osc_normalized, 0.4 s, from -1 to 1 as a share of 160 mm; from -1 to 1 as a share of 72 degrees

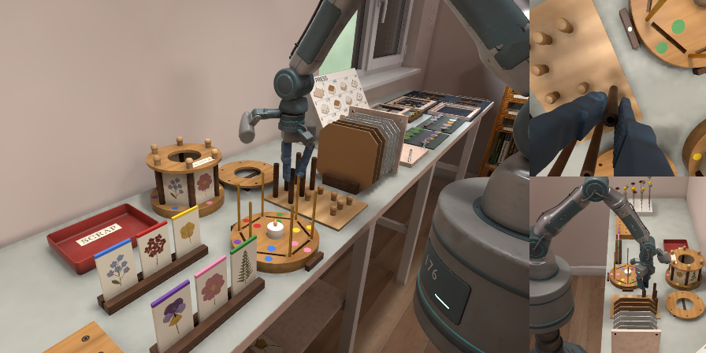R 404 -364 94, 0 0 -100, 99 10 0, 15. Base. Camera 530 488 496, -6 -90 -43, -100 6 2

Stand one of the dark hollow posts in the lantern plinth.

[0.007, 0.006, 0.212, 0.001, 0.001, 0.000, 1.00, 0.000, 0.000, 0.000]
